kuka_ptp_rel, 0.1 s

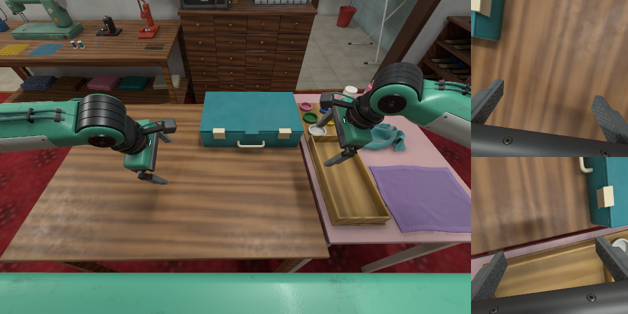R joints 73 63 -67 128 81 -84 -30, 500 -245 232, 25 20 -95, 97 1 25, 110. L joints 98 60 -102 136 74 -69 -11, 461 192 205, 30 -19 -93, -95 -2 -31, 110. Torso joints 635. Base. Head 0 52. Camera 129 0 639, 62 0 -79, 0 -100 0

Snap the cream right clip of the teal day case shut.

R: PTP_REL {A1 -0.04, A2 0.05, A3 -0.01, A4 0.04, A5 -0.01, A6 0.04, A7 -0.01}
L: PTP_REL {A1 0.04, A2 0.10, A3 0.04, A4 -0.02, A5 0.11, A6 -0.03, A7 -0.14}
